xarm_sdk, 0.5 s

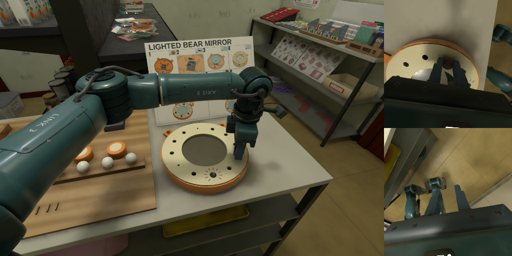R 316 -316 157, 0 0 -100, -6 -100 0, 30. L 507 9 58, -1 0 -100, -99 -16 1, 23. Base. Head 17 39. Camera 111 25 448, 74 23 -63, 30 -96 0
right.set_servo_cartesian([316.3, -315.6, 157.4, 179.8, 0.2, -3.7])
right.set_gripper_position(232)
left.set_servo_cartesian([507.0, 8.8, 57.6, 179.7, 0.2, -80.8])
left.set_gripper_position(181)
base.move(0.0, 0.0, 0.0)
head.move(17.2, 39.1)

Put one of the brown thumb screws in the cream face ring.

right.set_servo_cartesian([316.3, -315.5, 157.4, 179.8, 0.2, -3.7])
left.set_servo_cartesian([506.7, 9.6, 53.6, 179.7, 0.2, -81.8])
left.set_gripper_position(120)
